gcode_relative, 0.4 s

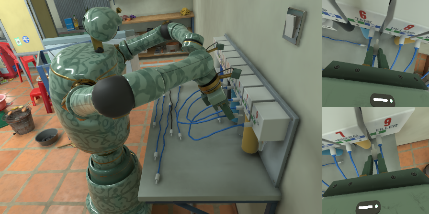R 595 -241 250, 50 -1 -87, 0 -100 1, 14. L 596 -10 250, 49 0 -87, -1 -100 0, 14. Base. Camera 439 -826 664, -11 84 -53, 99 6 -11

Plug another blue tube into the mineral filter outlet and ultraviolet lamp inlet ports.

T1 G91 G1 X9.7 Y35.9 Z-16.6 A0.0 B0.0 C0.0 S0.3
T2 G91 G1 X14.2 Y-34.8 Z-16.0 A0.0 B0.0 C0.0 S0.3
